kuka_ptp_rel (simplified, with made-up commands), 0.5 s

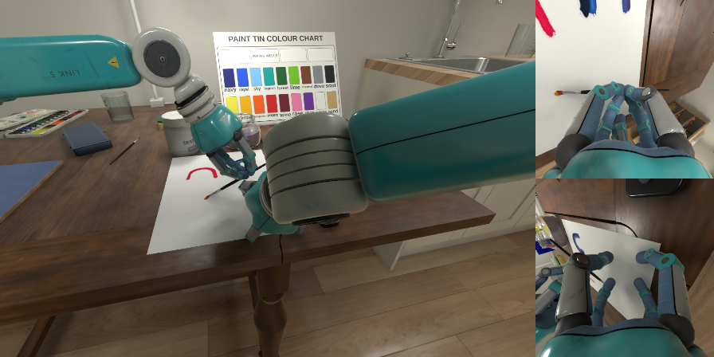R joints 76 7 -95 89 26 -62 -46, 432 125 25, 57 36 -74, -82 32 -47, 45, tips 0 -29 123, 29 0 123, 0 29 123, -30 0 123. L joints 43 51 -48 102 -112 63 36, 495 191 53, 25 -41 -88, 93 -16 34, 0, tips 0 5 123, 7 0 123, 0 -8 123, -7 0 123. Torso joints 421. Base. Head 20 33. Camera 160 30 273, 79 28 -54, 34 -94 0

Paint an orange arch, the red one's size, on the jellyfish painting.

R: PTP_REL {A1 -0.03, A2 0.05, A3 -0.02, A4 0.00, A5 -0.02, A6 0.05, A7 -0.01}
R: GRIP(46.8)
R: SET_index({index_x 1.3, index_y 0.0, index_z 0.5})
R: SET_middle({middle_x 0.0, middle_y 1.3, middle_z 0.6})
L: PTP_REL {A1 -0.32, A2 -0.21, A3 -0.19, A4 -0.53, A5 -0.19, A6 -0.48, A7 -0.45}
